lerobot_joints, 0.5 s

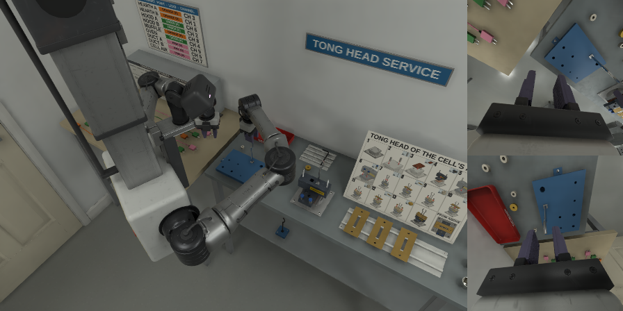R joints 93 -8 -90 74 -87 91 147, 479 169 191, 0 0 -100, -90 -44 0, 26. L joints 85 68 -76 141 -84 98 -52, 333 273 204, 0 0 -100, 83 -56 0, 34. Torso joints 329. Base. Camera -13 -735 1215, 27 62 -74, 87 -48 -8
{"right_j1.pos": 93.3, "right_j2.pos": -8.3, "right_j3.pos": -89.7, "right_j4.pos": 74.1, "right_j5.pos": -86.8, "right_j6.pos": 90.8, "right_j7.pos": 146.6, "right_grip.pos": 28, "left_j1.pos": 85.1, "left_j2.pos": 68.3, "left_j3.pos": -75.6, "left_j4.pos": 140.7, "left_j5.pos": -83.8, "left_j6.pos": 97.5, "left_j7.pos": -51.7, "left_grip.pos": 36, "t1.pos": 329.4, "forward.pos": 0.0, "left.pos": 0.0, "turn_left.pos": 0.0}

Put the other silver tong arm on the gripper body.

{"right_j1.pos": 92.1, "right_j2.pos": -8.2, "right_j3.pos": -90.7, "right_j4.pos": 74.4, "right_j5.pos": -87.8, "right_j6.pos": 89.5, "right_j7.pos": 146.5, "right_grip.pos": 28, "left_j1.pos": 85.0, "left_j2.pos": 68.4, "left_j3.pos": -75.6, "left_j4.pos": 140.7, "left_j5.pos": -83.8, "left_j6.pos": 97.5, "left_j7.pos": -51.7, "left_grip.pos": 36, "t1.pos": 329.3, "forward.pos": -0.1, "left.pos": 0.0, "turn_left.pos": 0.0}
